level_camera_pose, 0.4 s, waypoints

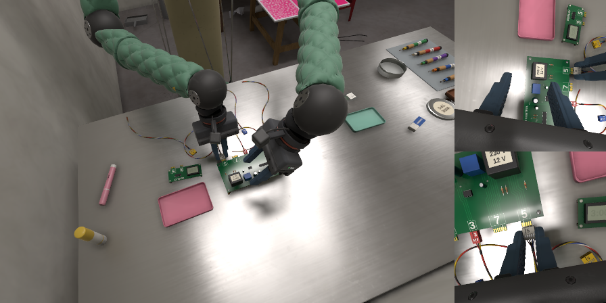R -42 564 341, 9 97 -24, -94 0 -34, 14. L 39 480 245, -52 85 -11, -21 0 98, 50. Camera 596, -4 85 53, 100 4 0
R489641335509597476406500466014 L510620311448585489479500598050

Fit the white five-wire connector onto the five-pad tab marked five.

R490641333509597476406500466000
